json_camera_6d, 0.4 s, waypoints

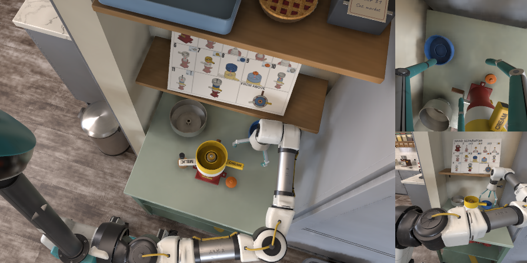R 233 66 1393, -1 23 97, -57 80 -19, 141, tips 0 -77 199, 66 38 200, -66 38 200. Base. Camera 1474, 0 -38 -93
{"arm": {"position": [0.233, 0.066, 1.393], "rotation": [0.822, 0.556, -0.124, -0.569, 0.800, -0.189], "gripper": 0.141, "thumb": [0.000, -0.077, 0.199], "index": [0.066, 0.038, 0.200], "middle": [-0.066, 0.038, 0.200]}, "base": [0.000, 0.000, 0.000]}

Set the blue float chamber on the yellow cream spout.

{"arm": {"position": [0.292, 0.015, 1.526], "rotation": [0.896, 0.443, -0.031, -0.443, 0.889, -0.114], "gripper": 0.141, "thumb": [0.000, -0.077, 0.199], "index": [0.066, 0.039, 0.200], "middle": [-0.066, 0.038, 0.200]}, "base": [0.000, 0.000, 0.000]}
